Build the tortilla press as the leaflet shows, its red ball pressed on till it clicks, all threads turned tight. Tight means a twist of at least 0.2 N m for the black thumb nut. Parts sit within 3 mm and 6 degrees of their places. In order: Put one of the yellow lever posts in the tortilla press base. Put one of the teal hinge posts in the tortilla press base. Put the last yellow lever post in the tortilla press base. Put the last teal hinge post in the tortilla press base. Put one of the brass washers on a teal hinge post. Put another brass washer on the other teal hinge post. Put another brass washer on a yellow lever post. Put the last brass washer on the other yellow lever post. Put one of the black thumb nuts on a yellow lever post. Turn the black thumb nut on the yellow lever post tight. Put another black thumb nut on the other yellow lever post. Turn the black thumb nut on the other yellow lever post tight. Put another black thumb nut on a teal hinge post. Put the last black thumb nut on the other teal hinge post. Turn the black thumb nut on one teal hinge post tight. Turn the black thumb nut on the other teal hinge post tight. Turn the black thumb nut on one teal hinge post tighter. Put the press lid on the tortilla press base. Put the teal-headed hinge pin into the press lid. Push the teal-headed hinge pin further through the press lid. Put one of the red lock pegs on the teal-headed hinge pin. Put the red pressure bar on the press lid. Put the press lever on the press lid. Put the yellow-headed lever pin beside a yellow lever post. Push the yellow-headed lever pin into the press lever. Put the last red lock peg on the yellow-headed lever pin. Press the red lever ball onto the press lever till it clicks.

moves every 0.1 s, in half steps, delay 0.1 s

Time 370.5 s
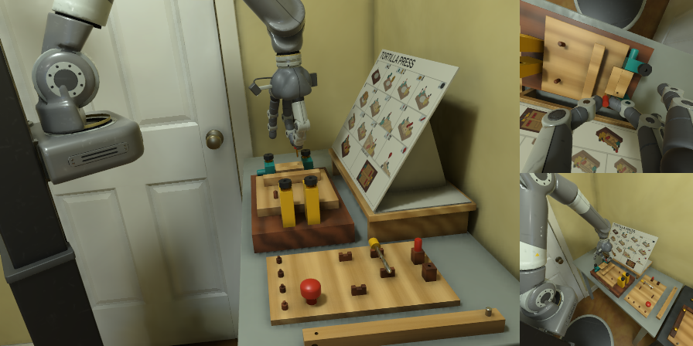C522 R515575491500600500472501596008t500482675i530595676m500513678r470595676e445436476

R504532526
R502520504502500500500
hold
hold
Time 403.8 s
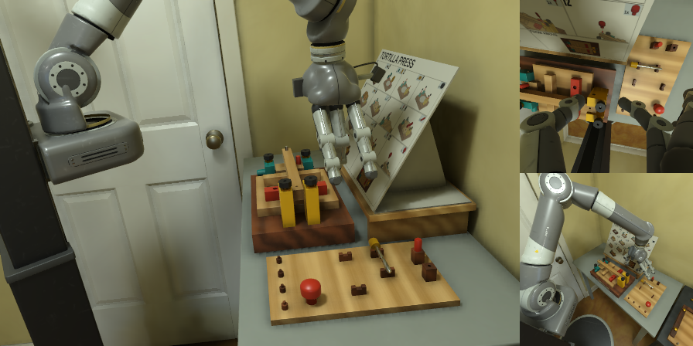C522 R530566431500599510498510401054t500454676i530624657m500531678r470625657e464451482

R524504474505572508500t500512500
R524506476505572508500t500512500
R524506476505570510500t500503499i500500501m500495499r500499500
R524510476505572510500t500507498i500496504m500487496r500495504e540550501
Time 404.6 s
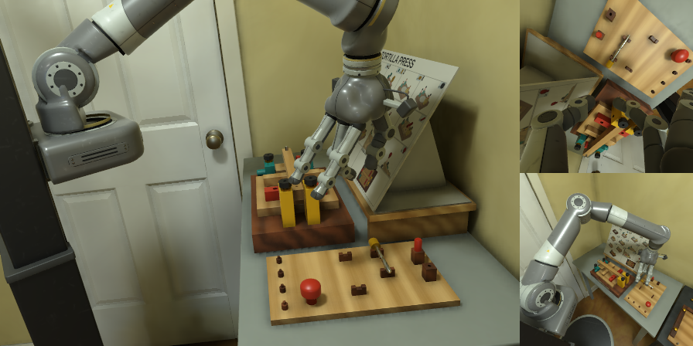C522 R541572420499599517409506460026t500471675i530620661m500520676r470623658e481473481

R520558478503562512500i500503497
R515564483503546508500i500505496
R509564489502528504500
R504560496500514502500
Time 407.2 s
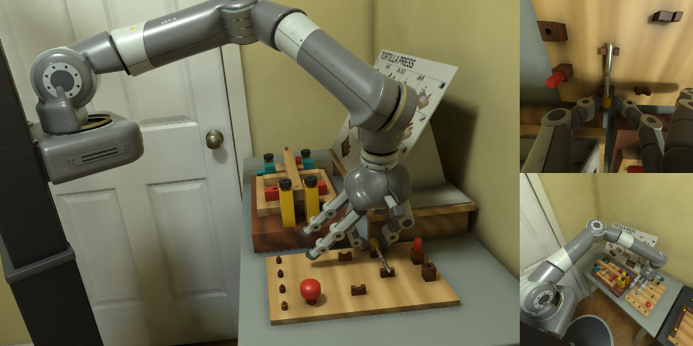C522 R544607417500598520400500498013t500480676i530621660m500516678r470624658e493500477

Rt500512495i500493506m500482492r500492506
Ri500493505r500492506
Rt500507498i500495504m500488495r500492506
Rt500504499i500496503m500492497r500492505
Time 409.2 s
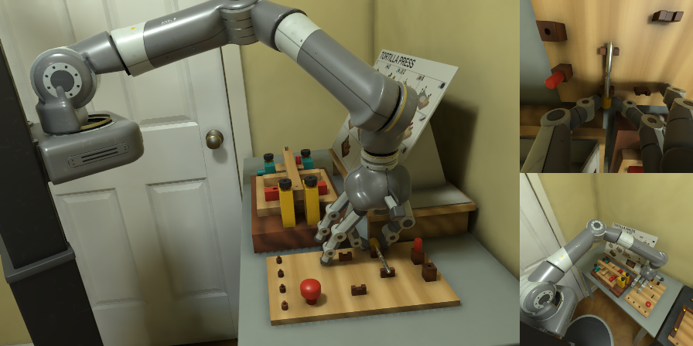C522 R544607417499598520400500498013t500480676i530597675m500516678r470598675e493500477

R500462500
R500438500
R498420502500498500500
R494410502500496500500t500506498m500491497r500499500
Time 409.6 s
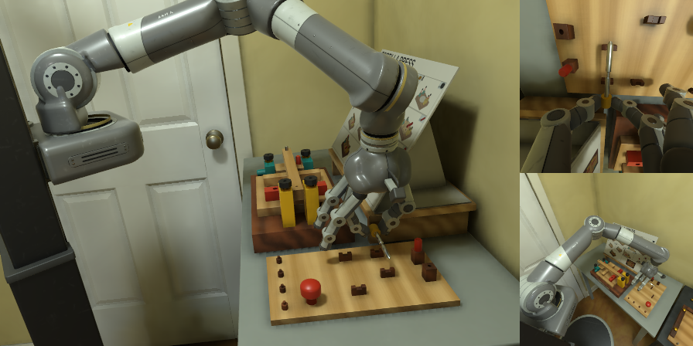C522 R544595417500598520400500497013t500480676i530597675m500516678r470598675e490492478

R484408505500490502500t500507498i500499501m500489496r500498501
R453420516500468502500t500508497i500498501m500487495r500498501
R424434526500448502500t500509497m500486495r500498501
R406442532500438502500t500510496i500498501m500484493e446416531
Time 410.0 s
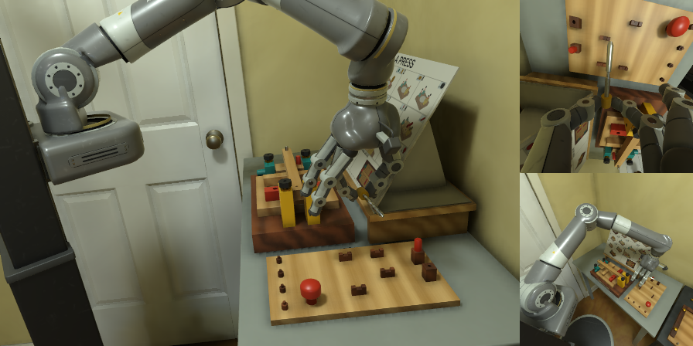C522 R537579419496598519402500480012t500480676i530596675m500516678r470597676e485480480

R400446534502434502500t500511496m500482493e438416531
R399456536502430502500r500499500
R395470537500428504500
R391484537500428504500m500483493
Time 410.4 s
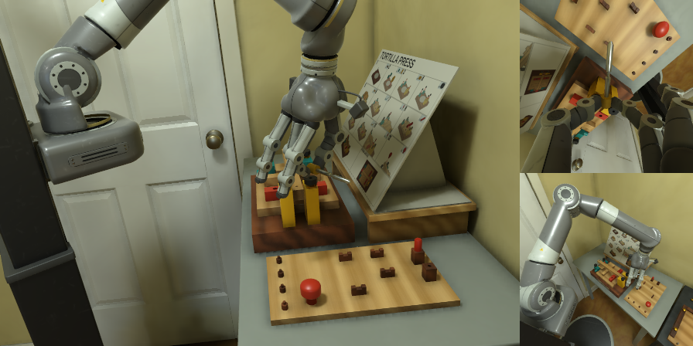C522 R512567428487598514428500430012t500481675i530595676m500516678r470595676e467457489

R391498539500428504500
R391512539500426504500
R395526537500428502500
R408540532500438502500
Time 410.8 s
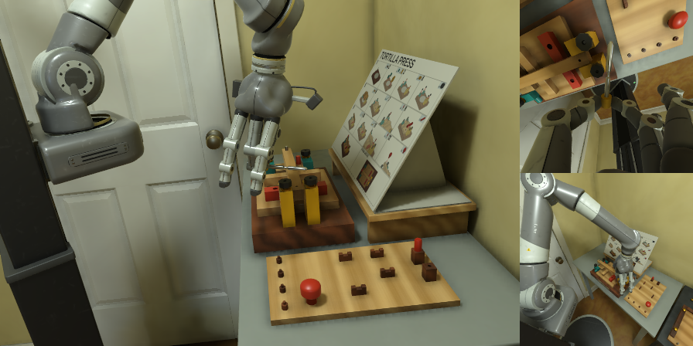C522 R488570436481598505476500403012t500481675i530595676m500516678r470595676e449443492

R426552526498450502500
R453558516498468502500
R477560508500484502500
R490552503
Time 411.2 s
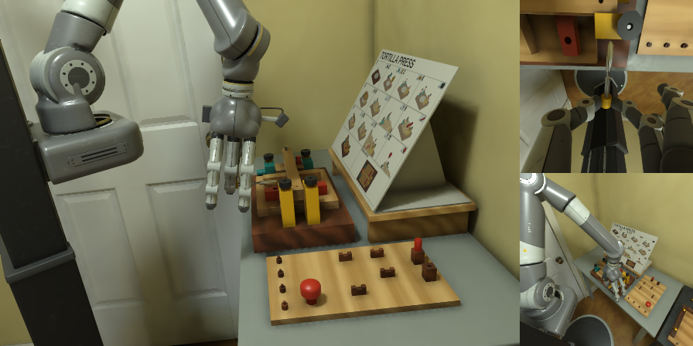C522 R477582440479598499502500400012t500481675i530595676m500516678r470595676e448443493

R496540500
R498520500
R500506500
Rt500509497i500499500m500485494r500499500
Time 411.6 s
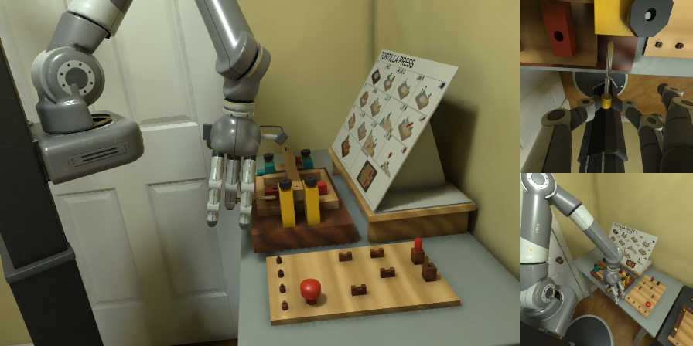C522 R476588440479598499502500400012t500481675i530595676m500516678r470595676e452445493

Rt500506498m500491496
Rt500505498i500501500m500492497r500501500
Ri500502499
Ri500502499r500503499
Ri500502499
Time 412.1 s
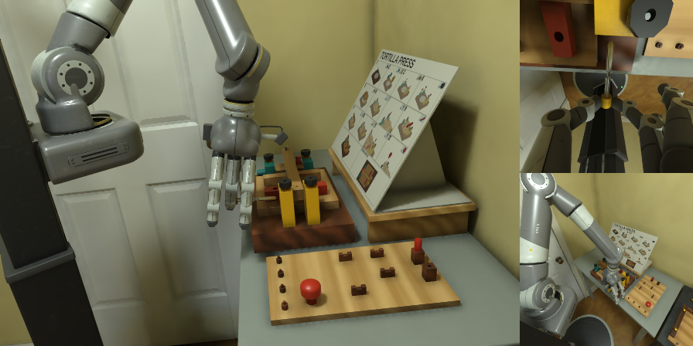C522 R476588440479598499502500400013t500480676i530597675m500516678r470597675e452445493

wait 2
R506500501500498496500
R512500505500496494500
R512500503
R512500501500500498500
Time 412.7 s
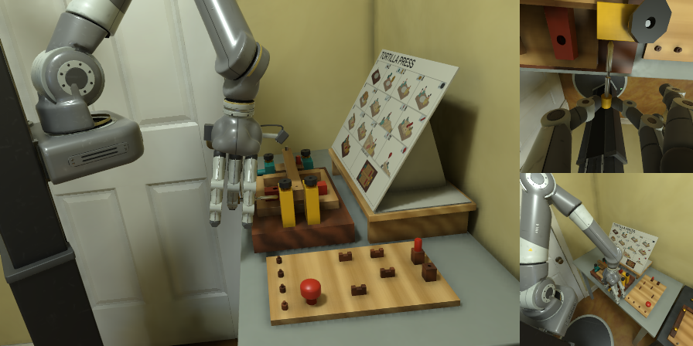C522 R478588441481598499504500400013t500480676i530597675m500516678r470597675e452445493

hold
hold
hold
R512498501
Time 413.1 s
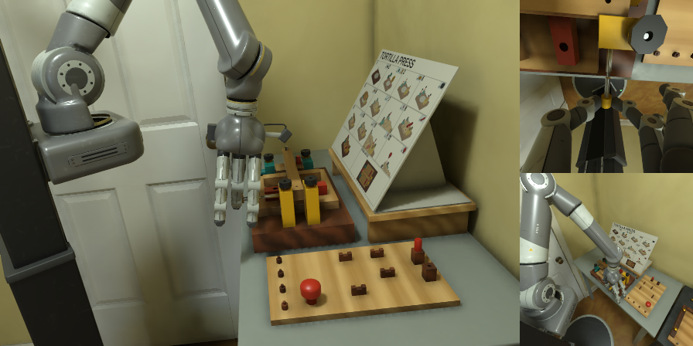C522 R479588441482598499504499400013t500480676i530597675m500516678r470597675e452445493

R524498502
R526500502
R522502500
R520500500
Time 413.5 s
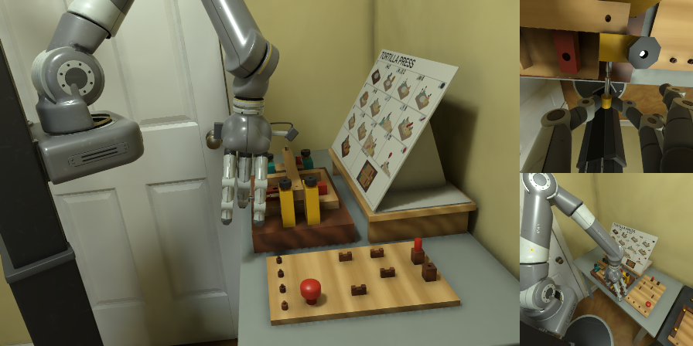C522 R484588441482598499504499400013t500480676i530597675m500516678r470597675e454447493

R520498500
R520500500
R518500501
R516500501
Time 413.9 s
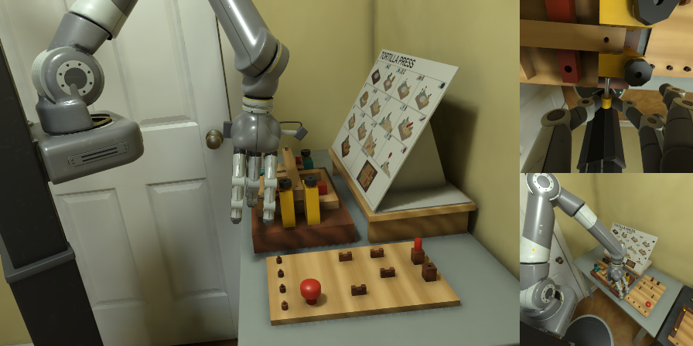C522 R488588441482598499504499400013t500480676i530597675m500516678r470597675e456448494

R512500501
R508500499
hold
hold
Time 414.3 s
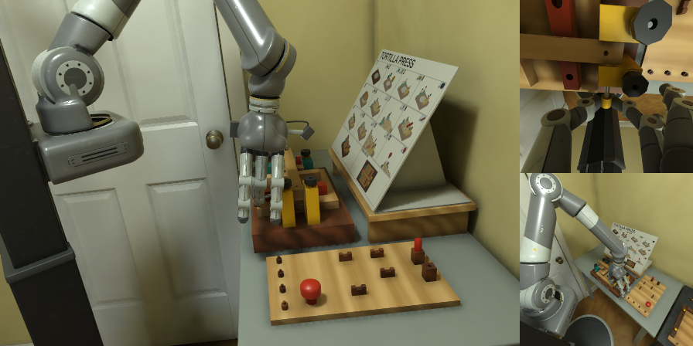C522 R490588441482598499504499400013t500480676i530597675m500516678r470597675e457449494

hold
Rt500502499m500496498
Rt500500501m500499500
Rt500499500m500501500
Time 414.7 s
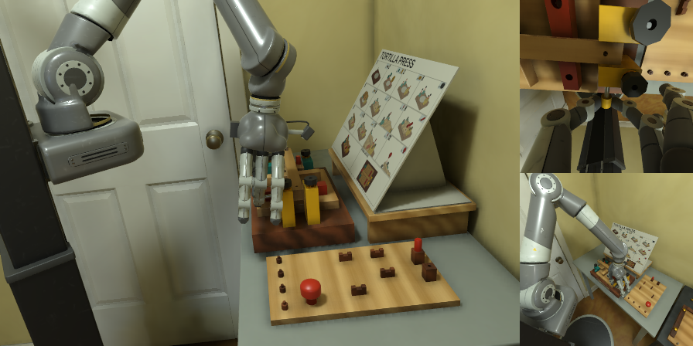C522 R490588441482598499504500400014t500480676i530597675m500517678r470597675e457449494

Rt500497500m500503500
Rt500496500m500504500
Rt500493500i500508496m500508500r500508496
Rt500495500i500516491r500516491
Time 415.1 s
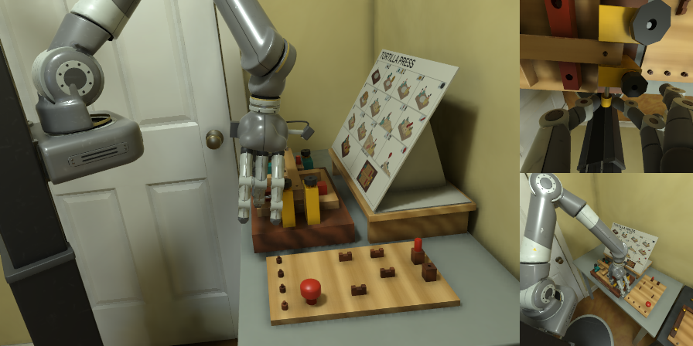C522 R490588441482598499504500400022t500476676i530599674m500521678r470598675e457449494

Ri500519488r500516490
Ri500516489r500516489
Ri500512490r500513490
Ri500508493
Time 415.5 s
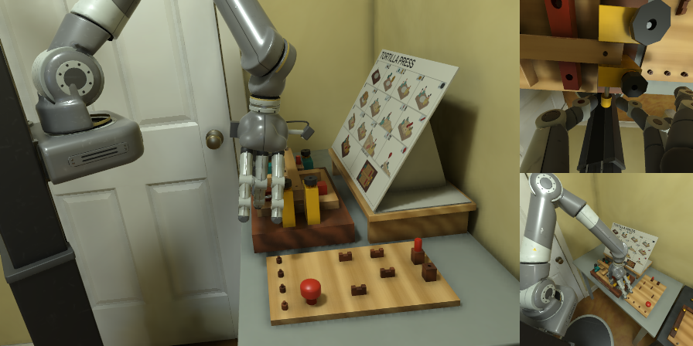C522 R490588441482598499504499400030t500473676i530619662m500526679r470618662e457449494

Ri500505496r500506495
Ri500503498
Ri500502499r500502498
R492500501
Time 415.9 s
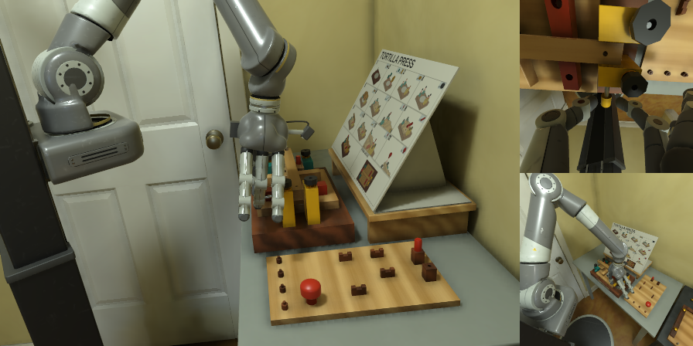C522 R490588441482598499504499400030t500473676i530625657m500526679r470624657e457449494

R480500500
R473500490
R478498474r500501500
R491500467
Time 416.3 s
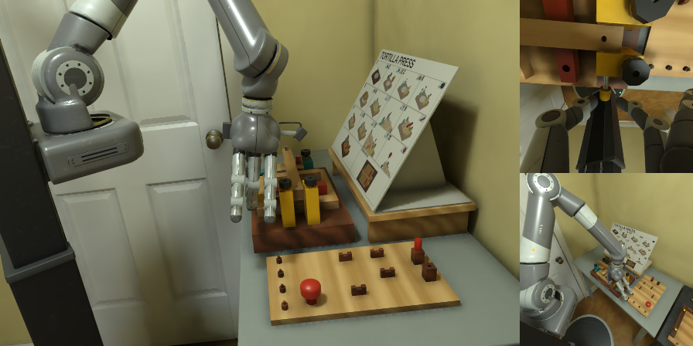C522 R486588438482598499504499400030t500473676i530625657m500526679r470625657e456448492

R506500471
R517500485
R524500496
R528500500
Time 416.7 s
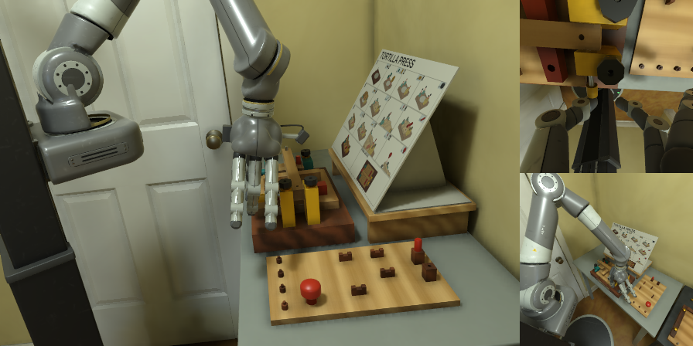C522 R488588434482598499504500400030t500472676i530625657m500526679r470625657e459449490

R528500502
R522500502
R516500501
R510500499
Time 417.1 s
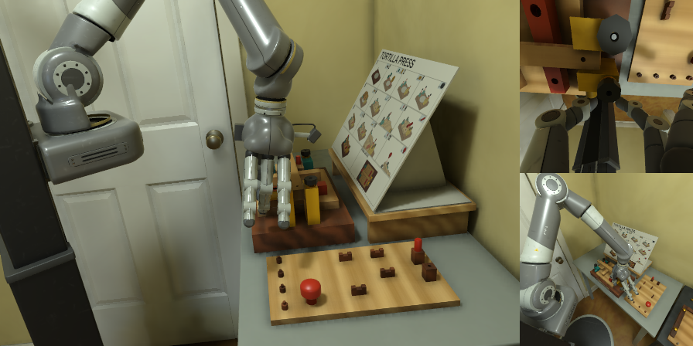C522 R493588435482598499504500400030t500472676i530625657m500526679r470625657e460451490

hold
R500500500
R496500500
R494500500
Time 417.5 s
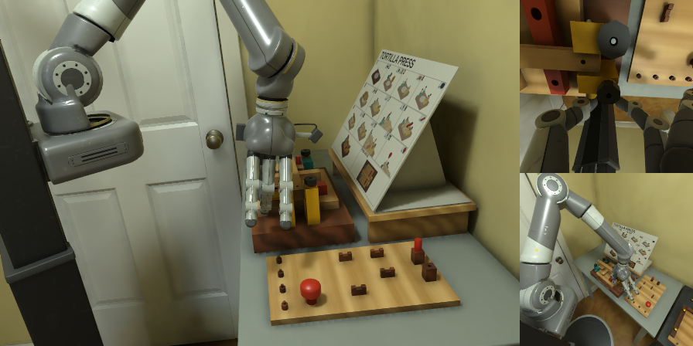C522 R493588435482598499504500400031t500472676i530625657m500526679r470625657e461451490

hold
hold
hold
R500482500m500499500
R502460498
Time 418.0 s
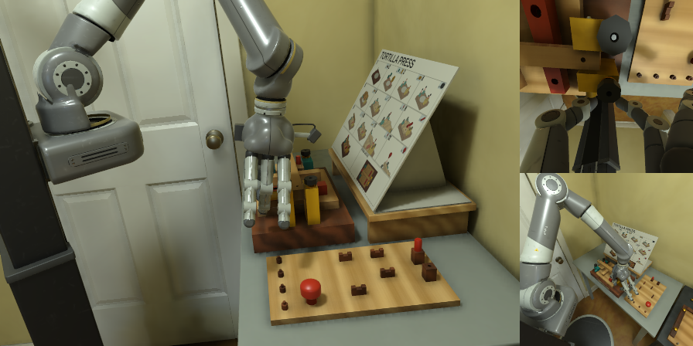C522 R493587435482598499504500400031t500472676i530625657m500526679r470625657e459450490

R511438491500498500500
R525426484502496498500
R553438465502494496500
R580462447502490496500
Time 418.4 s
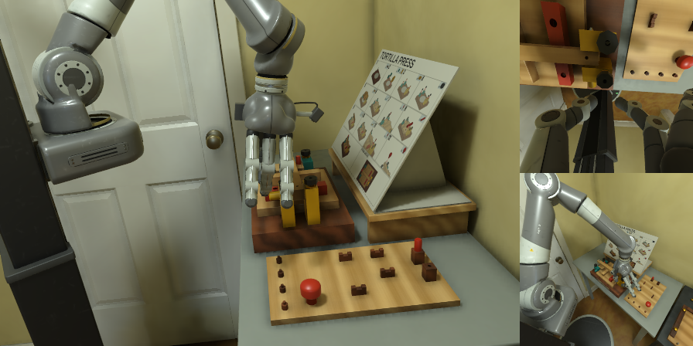C522 R497574432484599499506500400030t500472676i530625657m500525678r470625657e454445487

R597488440502488496500e559536467
R604506441501488492500e565546463
R602522449503488490500e565550459
R603536455503486490500
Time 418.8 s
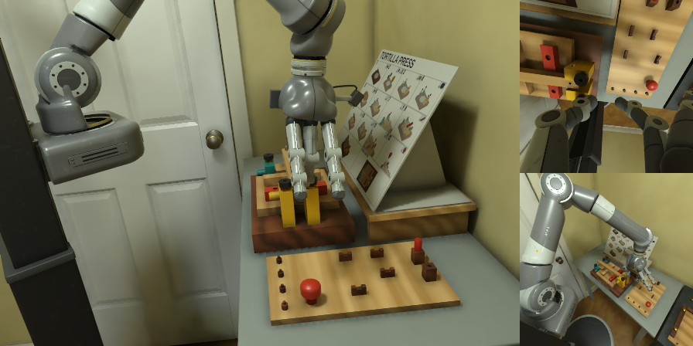C522 R518572419488599499515501401030t500472676i530625657m500525678r470625657e468454479

R605546463501486490500
R606550467501486488500
R606544469501488488500
R605538465501488488500
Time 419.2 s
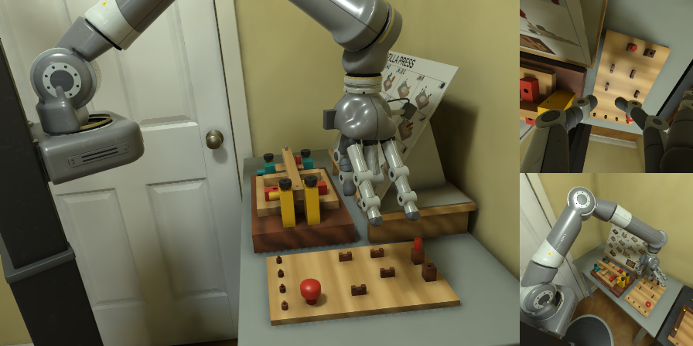C522 R541581411494600500525501403030t500472676i530625657m500525678r470625657e481469468

R596536468501490490500
R576536474499494492500
R543536486500496494500
R516536497
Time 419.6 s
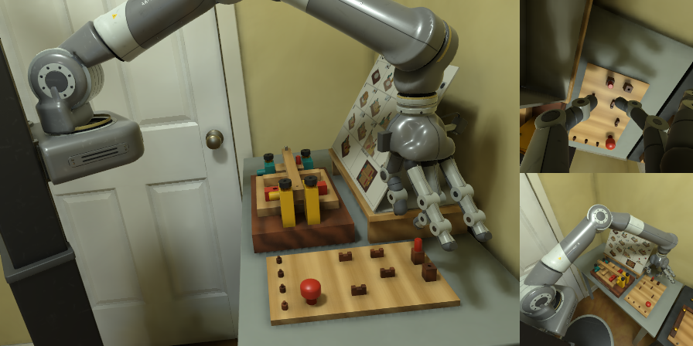C522 R560589404498600500531501405030t500472676i530625657m500525678r470625657e489483459

R502524500
hold
hold
hold
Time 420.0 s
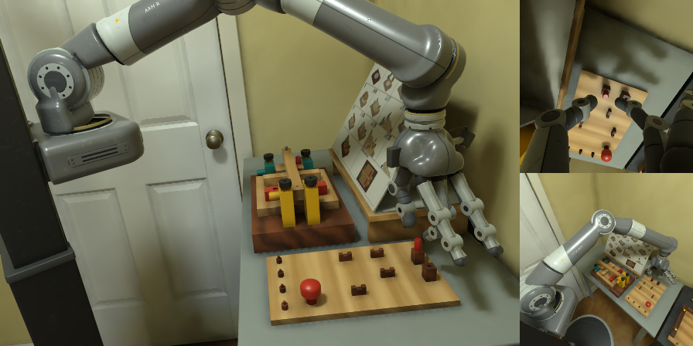C522 R561593404500600500532500405030t500472676i530625657m500525678r470625657e489484459

hold
hold
hold
R500514500t500505500m500494500
R498528500
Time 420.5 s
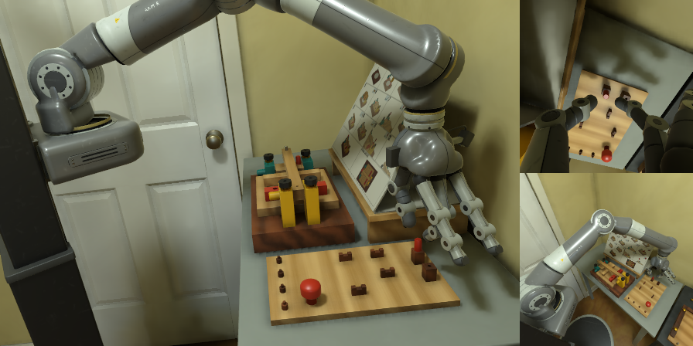C522 R561593404500600500532500405029t500472676i530625657m500525678r470625657e489484459

R498534500t500505500m500494500
R500528500t500505500m500494500
R500516500t500505500m500494500
R500506502t500505500m500494500
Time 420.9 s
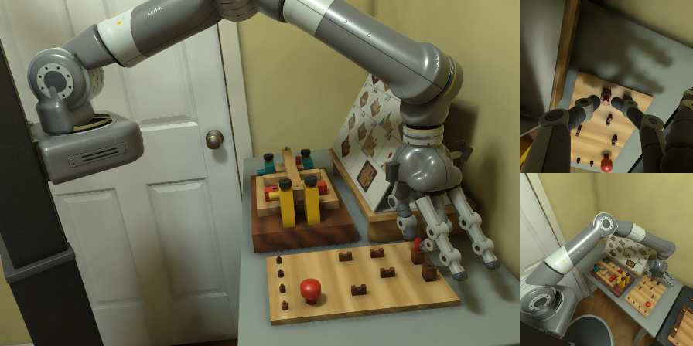C522 R561600404500600500532500405014t500479676i530625657m500517679r470625657e491487458

Rt500505500m500494500
Rt500505500m500494500
Rt500502499m500495498r500499500
Rt500505497i500497503m500489494r500497503
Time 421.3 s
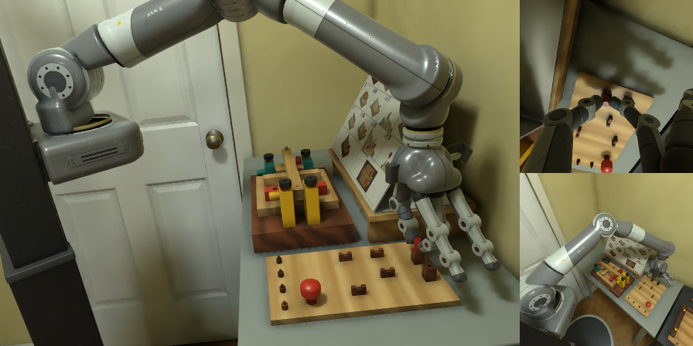C522 R561600404500600500532500405009t500482677i530625657m500514680r470625657e491487458

Rt500509496i500492507m500484492r500493506
Ri500491508r500492507
Ri500491507r500491507
Ri500491507r500492506
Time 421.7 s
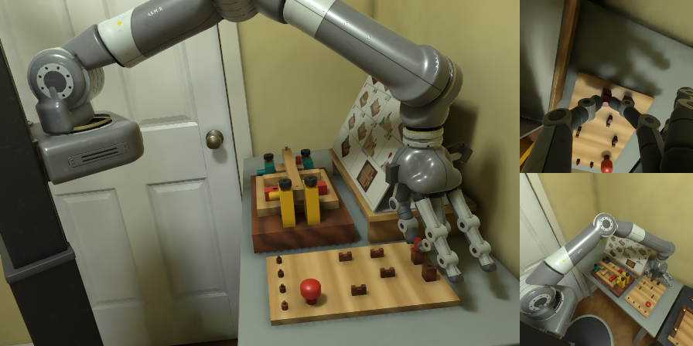C522 R561600404500600500532500405007t500482676i530616664m500513678r470615665e491487458

Ri500492505r500494504
Ri500493505
R500496500
R500482500i500495503r500502499
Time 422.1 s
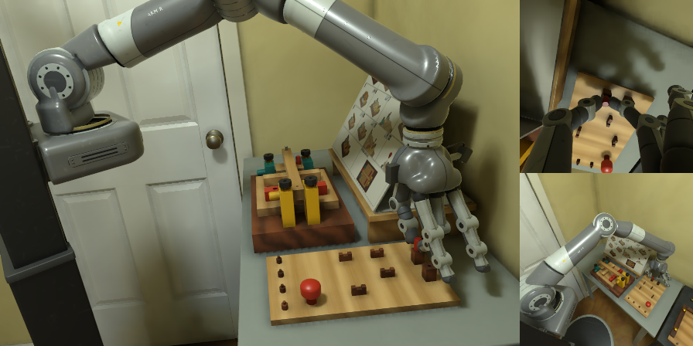C522 R561600404500600500532500405007t500482676i530608670m500513678r470605672e491487458

R496462502i500498501
R477444508500502500500
R455434518500504500500i500498501
R426438528500506500500e458420548
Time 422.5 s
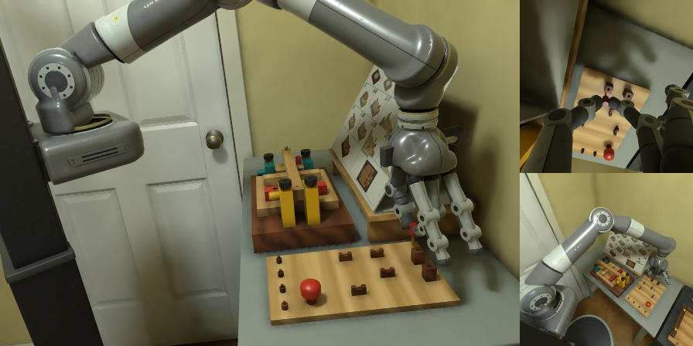C522 R556589406501600500530500405007t500482676i530605672m500513678r470608671e486477462

R403448536500506502500
R395454541500508502500t500510496i500497501
R393454539500508502500
R393454539500508502500i500497501
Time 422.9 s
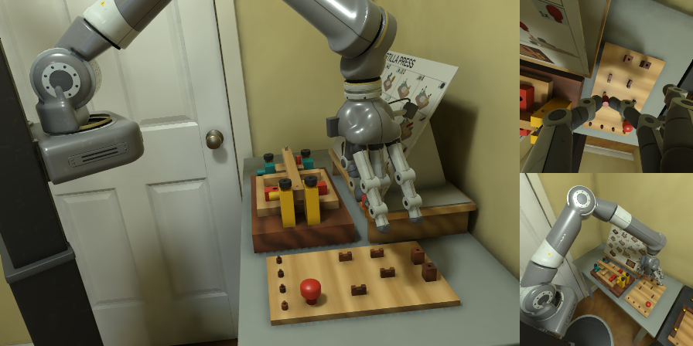C522 R537580414501600500525500403007t500482676i530602673m500513678r470608670e476462471

R395456543500510502500i500496502
R407462562500512504500i500495502
R425468582500516504500
R454482594500518504500
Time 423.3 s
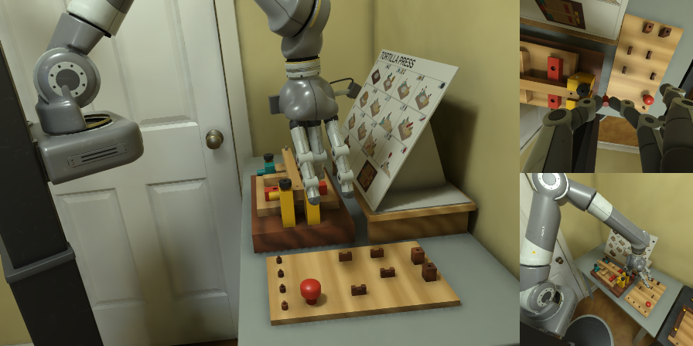C522 R514570428501600500515500401007t500482675i530596676m500513678r470608670e453443482

R476496592500516504500
R491514561500510502500
R496526528500506502500
R499518508
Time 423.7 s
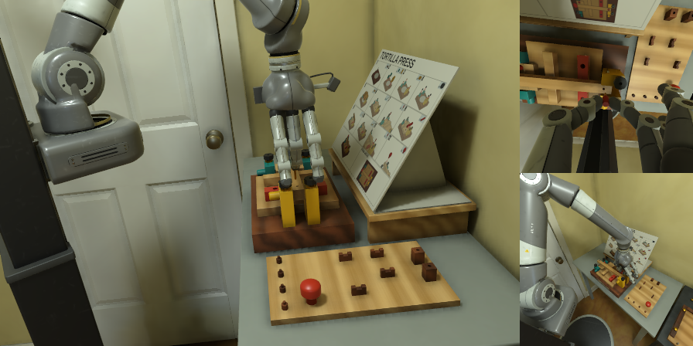C522 R510572442500600500507500400007t500482675i530595676m500513678r470608670e448442490

hold
R500500500
hold
hold
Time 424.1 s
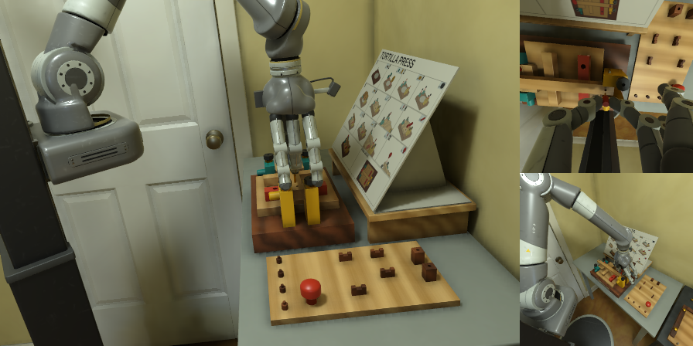C522 R510573443500600500506500400007t500482675i530595676m500513678r470608670e449442490

hold
hold
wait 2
R500502500498500498500
R502506502496500496500
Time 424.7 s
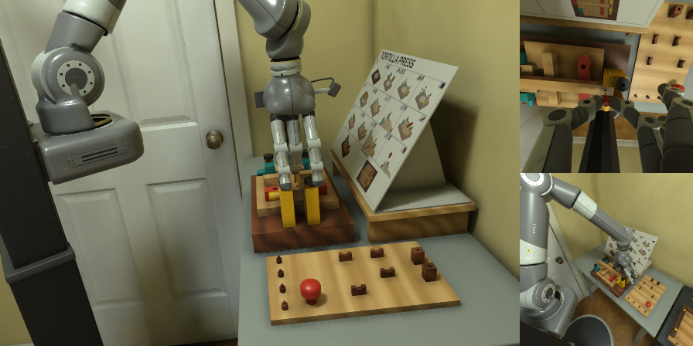C522 R511573443500600500506500400007t500482675i530595676m500513678r470608670e449442490

R502508504496500496500
R500510502
R500510500
R500510500e509508509
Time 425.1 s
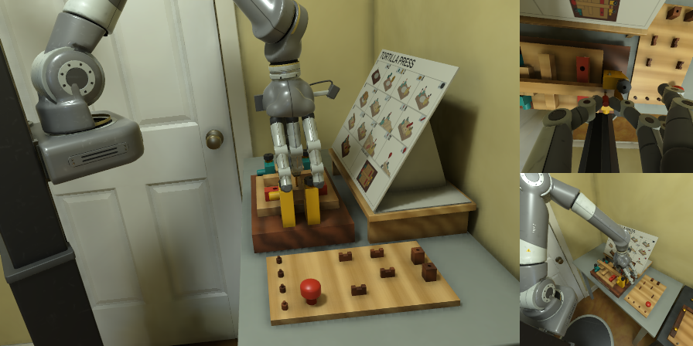C522 R511575443502600498506497400007t500482675i530595676m500513678r470608670e449443491

R500510500e507508509
R500510500e506506503
R500510500e506504500
R500510500
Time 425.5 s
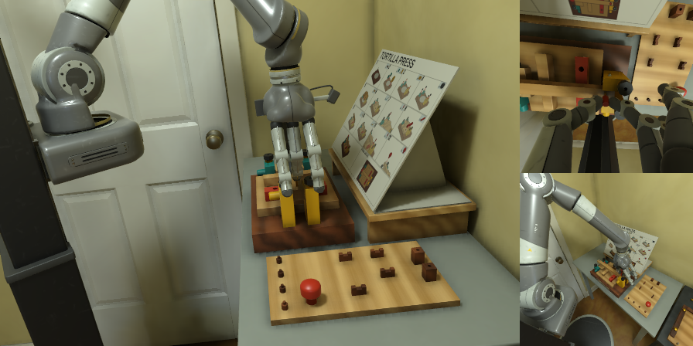C522 R511577443502600498506497400007t500482675i530595676m500513678r470608670e451444492

R500510500
R500510500
R500510500
R500510500
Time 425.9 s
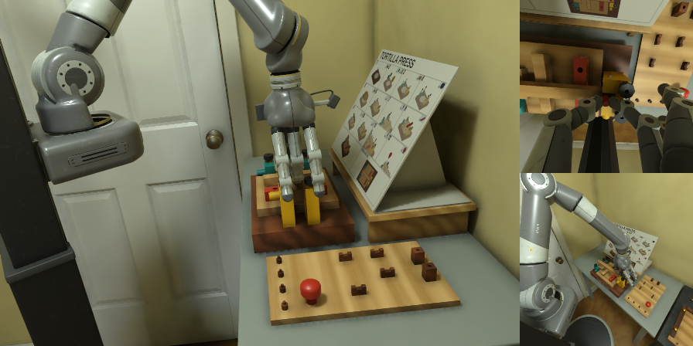C522 R511580443502600498506497400007t500482675i530595676m500513678r470608670e452445492

R500508500
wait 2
Rt500507498i500499500m500489496
R500498500t500502499i500499500m500496498
Rt500499500i500501500m500501500
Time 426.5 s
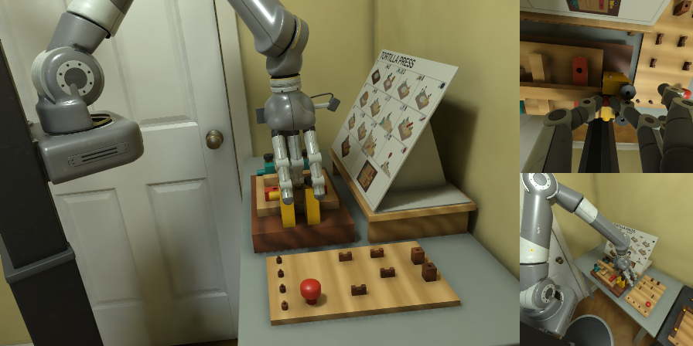C522 R511580443502600498506498400007t500482675i530595676m500513678r470608670e453446492

R500494500t500498500i500501500m500502500
R500478496t500497500m500503500
R501464486t500496500m500504500
R500458454t500487500i500514492m500513499r500508494
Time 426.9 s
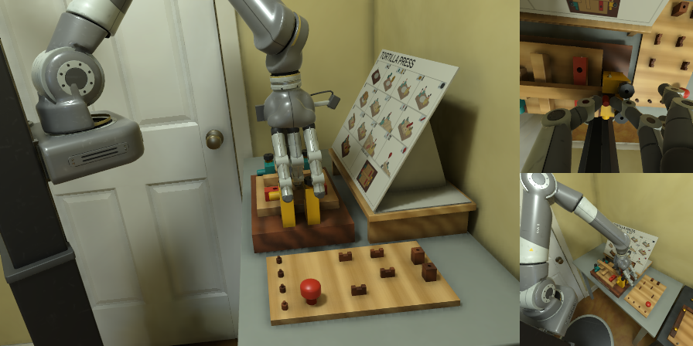C522 R511577442502600498506497400013t500480676i530596676m500516678r470608670e451444491

R499462416500502502500t500480500i500517491m500520499
R499474388502502502500t500485500i500517490m500517500r500508494
R500490378502502502500i500515489r500510492
R500514376502502502500t500496500i500512490r500509492
